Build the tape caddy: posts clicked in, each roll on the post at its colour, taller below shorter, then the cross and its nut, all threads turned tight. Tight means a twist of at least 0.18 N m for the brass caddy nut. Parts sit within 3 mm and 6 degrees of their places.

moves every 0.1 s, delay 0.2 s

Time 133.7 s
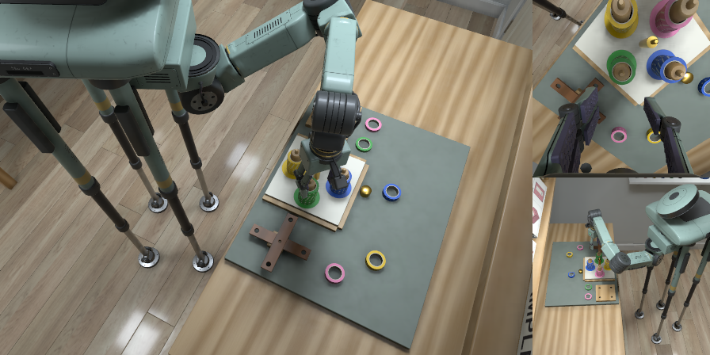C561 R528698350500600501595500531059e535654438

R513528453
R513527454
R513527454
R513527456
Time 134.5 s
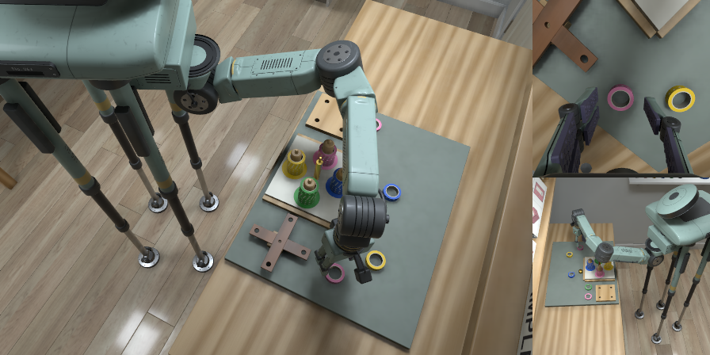C561 R538720316500600501595500531059e539666406

hold
R500500501
hold
R500505500
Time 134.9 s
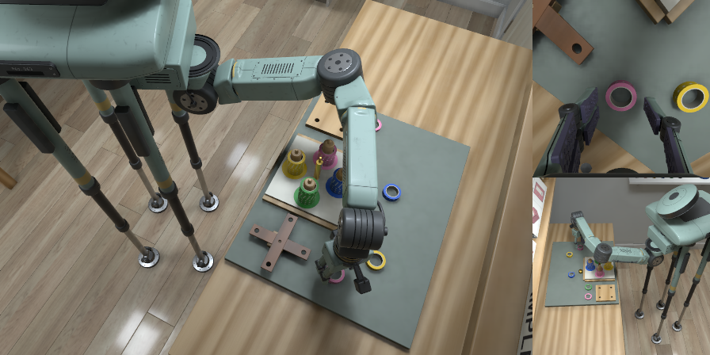C561 R538722316500600500595500531059e539667406

R500514500
R500518501
R500516501
R500510500
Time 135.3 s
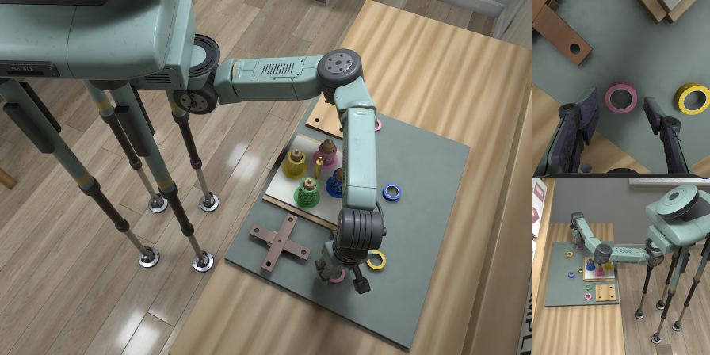C561 R538727316500600500595500531059e540669406

hold
hold
hold
R500500500500500500481
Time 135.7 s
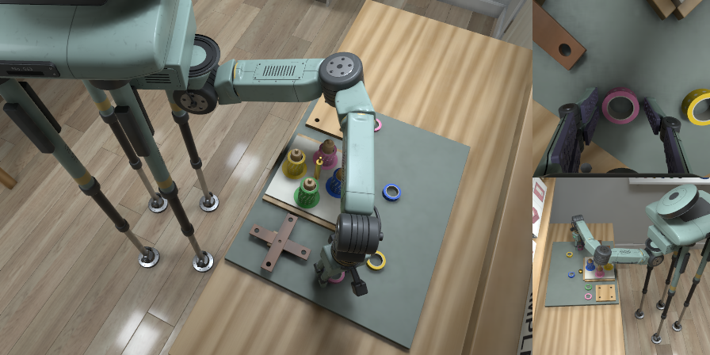C561 R538730316500600500595500531059e541670406

hold
hold
hold
hold
hold
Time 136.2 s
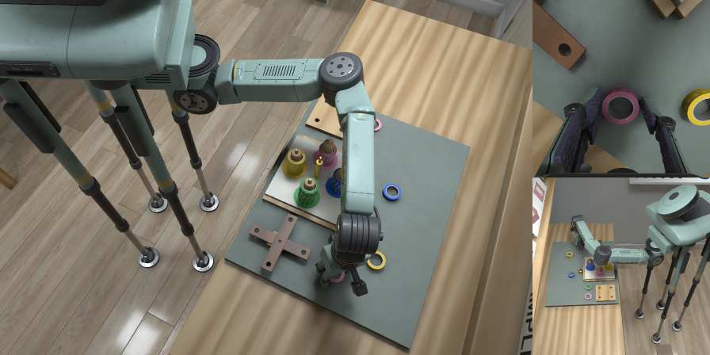C561 R538730316500600500595500531044e541670406

R500498501
R500491505
R500482513
R500475527
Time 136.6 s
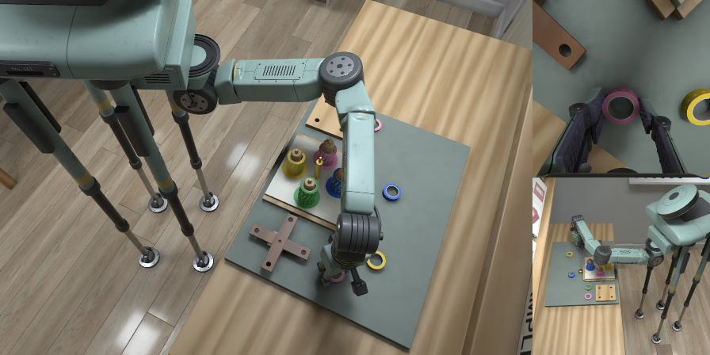C561 R538728317500600500595500531043e540669407

R500471540
R500470546
R500471546
R500471547
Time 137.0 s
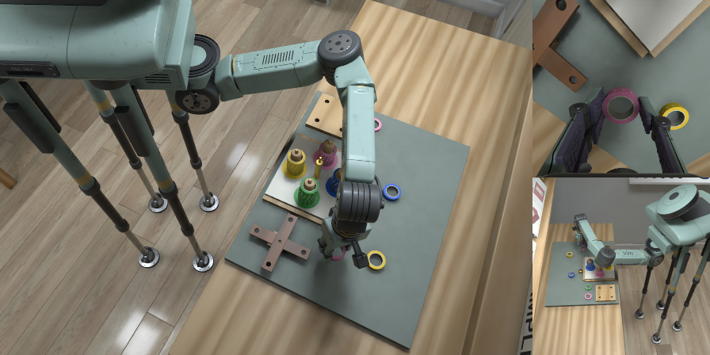C561 R538717331501600499595500531043e540663422

R500471548
R500472548
R500473548e489495543
R500478550
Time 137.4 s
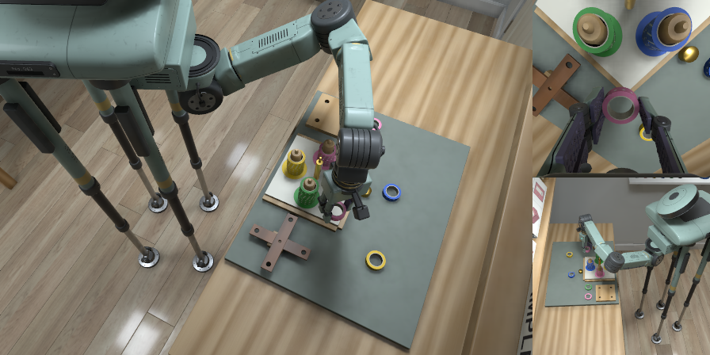C561 R538705351501600500595500531043e536657441

R500484553
R500490554
R500495554
R500502552
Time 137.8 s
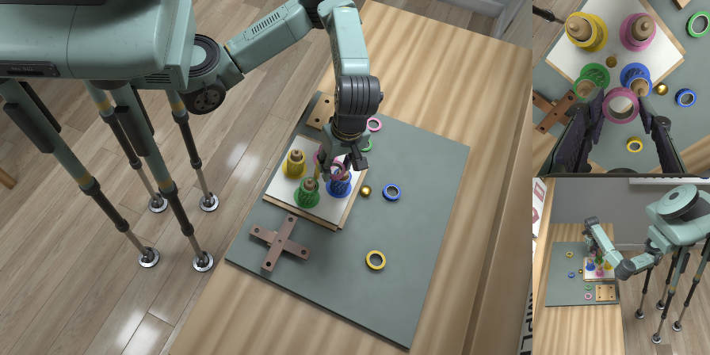C561 R538697376501600500595499531043e530658461

R500508546
R500515529
R500519512
R501514503
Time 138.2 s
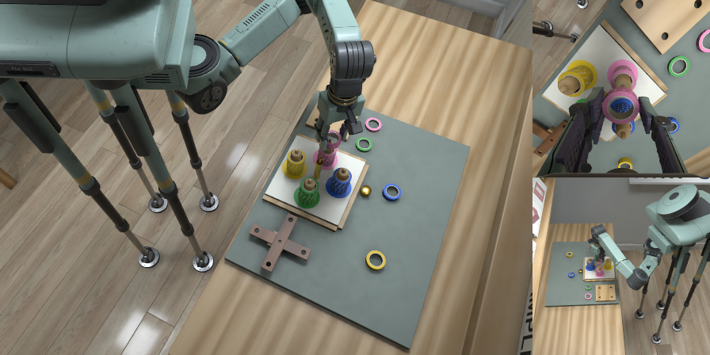C561 R538700391500600500595500531043e523664477

R501505501
hold
hold
R499505499
R499510499
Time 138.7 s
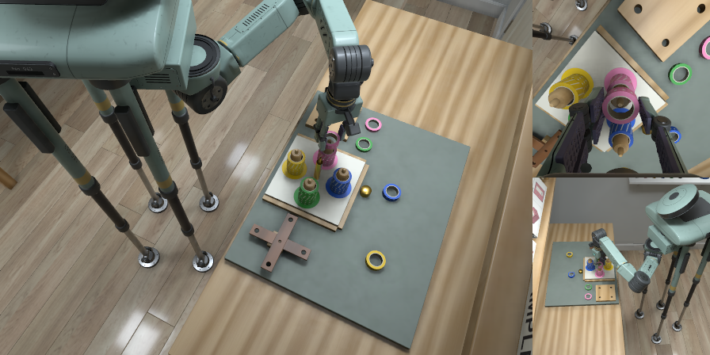C561 R538704392500600500595500531043e523666478

R500515500
R500516500
R500514500
R500510500
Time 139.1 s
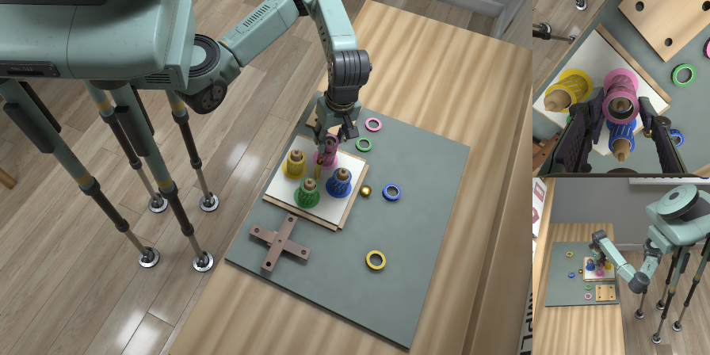C561 R538709392500600501595500531043e523668479

R500506500
hold
hold
R500500500499500500515
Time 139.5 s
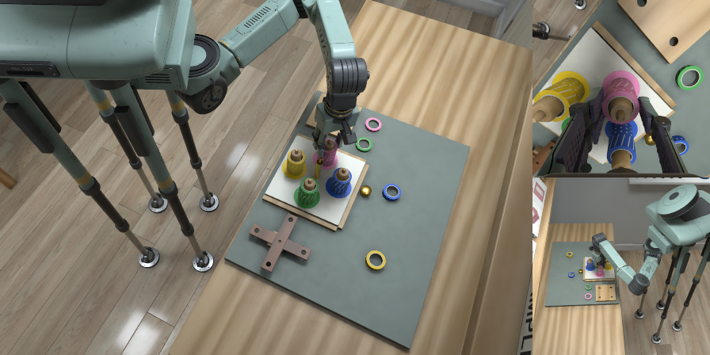C561 R538712392500600500595500531043e523669479

hold
hold
hold
hold
